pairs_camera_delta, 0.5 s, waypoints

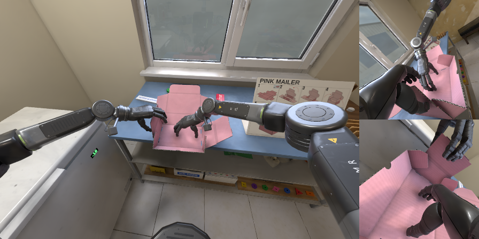R 38 84 676, 0 72 70, -99 -10 11, 88, tips 15 -5 124, 21 97 126, 4 100 124, -13 99 122, -28 99 105. L -103 26 579, 43 53 73, -83 54 10, 66, tips 14 -7 125, 21 -88 126, 4 -88 125, -13 -88 122, -27 -90 109. Base. Head 6 38. Camera 543, -1 -72 -69

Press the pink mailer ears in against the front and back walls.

R: position x=+2 y=+13 z=+7 rotation rx=-0.7 ry=+0.4 rz=-0.8 grip=-1 thumb thumb_x=+0 thumb_y=+2 thumb_z=+1 index index_x=+0 index_y=+0 index_z=+0 middle middle_x=+0 middle_y=-2 middle_z=+1 ring ring_x=+0 ring_y=+0 ring_z=+0 little little_x=+0 little_y=+0 little_z=+0 | L: position x=-80 y=+38 z=+3 rotation rx=+0.3 ry=-10.6 rz=-12.4 grip=+1 thumb thumb_x=+1 thumb_y=+0 thumb_z=+0 index index_x=+0 index_y=-1 index_z=+0 ring ring_x=+0 ring_y=+0 ring_z=+0 little little_x=+0 little_y=+0 little_z=+0 | base forward=+0 left=+0 turn_left=+0.0
